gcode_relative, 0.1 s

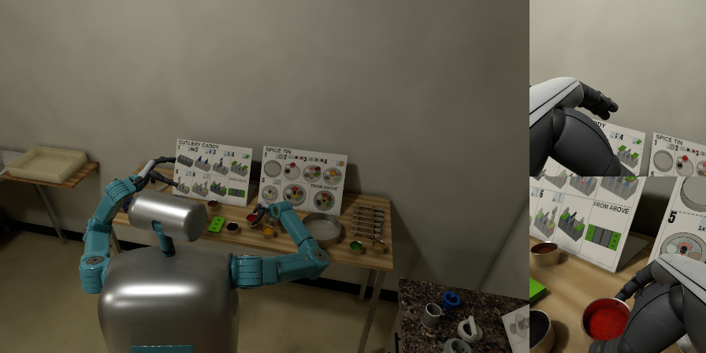R 592 -236 60, 2 61 -79, 100 -3 0, 34, tips 15 14 125, 15 81 126, 6 44 69. L 463 54 424, 33 -86 -39, -92 -20 -34, 96, tips 15 12 123, 21 -106 124, 4 -106 125. Base. Camera -645 -302 1194, 81 1 -59, -1 -100 -2

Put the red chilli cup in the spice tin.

T1 G91 G1 X-2.5 Y-10.5 Z11.7 A0.0 B0.0 C-3.9 S18.8
T1 M100 (middle) 0.0 0.1 -1.9
